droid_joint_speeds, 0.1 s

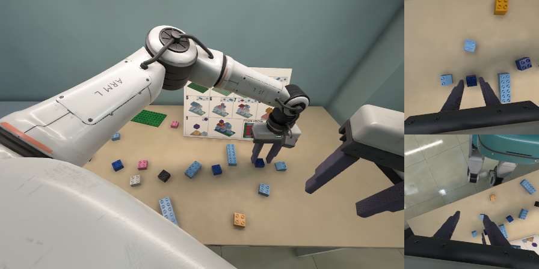R joints 107 37 -83 118 -69 99 -96, 350 -120 233, 0 0 -100, 0 100 0, 70. L joints 100 2 -119 67 -68 68 -92, 522 5 36, 0 0 -100, -50 87 0, 46. Torso joints 294. Base. Head 30 47. Camera 140 40 503, 59 34 -73, 50 -87 0

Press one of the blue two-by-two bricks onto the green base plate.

[0.00, 0.00, 0.00, 0.00, 0.00, 0.00, 0.00, 0.45, -0.08, 0.00, -0.04, 0.00, -0.05, -0.08, 0.01, 0.64, 0.000, 0.000, 0.000, 0.00, 0.00, 0.00]
